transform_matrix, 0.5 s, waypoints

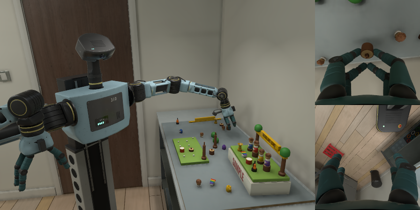R 279 -369 270, 0 0 -100, 0 100 0, 112, tips 19 -66 131, 19 66 131, -19 66 131, -19 -66 131. L 431 703 83, 25 19 -95, -58 81 1, 23, tips 18 19 131, 19 -20 131, -19 -8 127, -19 6 127. Base. Camera 926 -560 652, -63 71 -30, 76 65 -5
right matrix: -1.000 0.000 -0.003 0.279 0.000 1.000 -0.001 -0.369 0.003 -0.001 -1.000 0.270; gripper: 0.112; thumb: 0.019 -0.066 0.131; index: 0.019 0.066 0.131; middle: -0.019 0.066 0.131; ring: -0.019 -0.066 0.131
left matrix: -0.773 -0.585 0.247 0.431 -0.554 0.811 0.186 0.703 -0.309 0.007 -0.951 0.083; gripper: 0.023; thumb: 0.018 0.019 0.131; index: 0.019 -0.020 0.131; middle: -0.019 -0.008 0.127; ring: -0.019 0.006 0.127
base: 0.000 0.000 0.000

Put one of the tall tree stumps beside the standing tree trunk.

right matrix: -1.000 0.000 -0.001 0.280 0.000 1.000 0.000 -0.369 0.001 0.000 -1.000 0.270
left matrix: -0.865 0.416 0.281 0.422 0.397 0.909 -0.125 0.570 -0.308 0.003 -0.952 0.134; gripper: 0.007; thumb: 0.018 0.004 0.126; index: 0.019 0.004 0.121; middle: -0.019 0.002 0.123; ring: -0.019 -0.004 0.123
